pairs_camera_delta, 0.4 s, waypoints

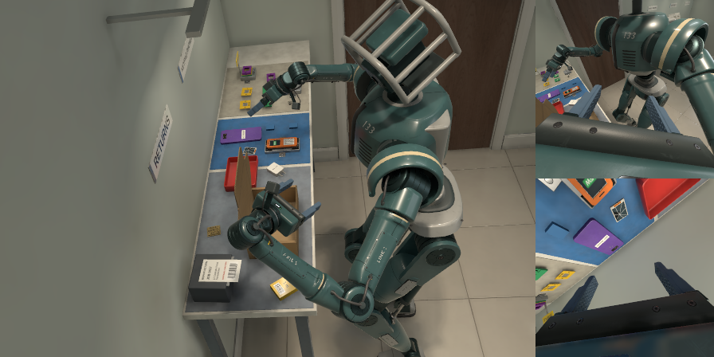R -38 -255 1874, -69 49 54, -35 44 -83, 100. L 83 41 1258, 63 -36 69, 72 61 -34, 79. Base. Camera 1285, -13 -70 -70

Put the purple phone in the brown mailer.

R: position x=-33 y=+11 z=+43 rotation rx=+4.7 ry=+10.6 rz=-8.9 | L: position x=-25 y=+89 z=+85 rotation rx=-21.4 ry=-8.7 rz=+14.0 | base forward=+0 left=+0 turn_left=+0.0
